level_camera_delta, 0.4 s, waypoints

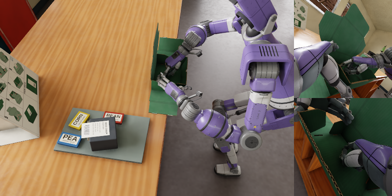R 154 983 1097, -6 100 -4, -90 -7 -44, 0, tips 33 78 95, 29 110 122, 5 40 64, -10 37 59. L 162 921 989, 19 27 94, 91 30 -27, 96, tips 15 36 106, 21 -130 107, 4 -131 108, -11 -131 104. Base. Camera 1737, 1 73 68, 100 -2 0

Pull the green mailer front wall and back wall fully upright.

R504514502504500494500t500500500i498478504m500500500r500500501 L491499519500482498500t500500501i500499500m500501500r494503502 B500500500
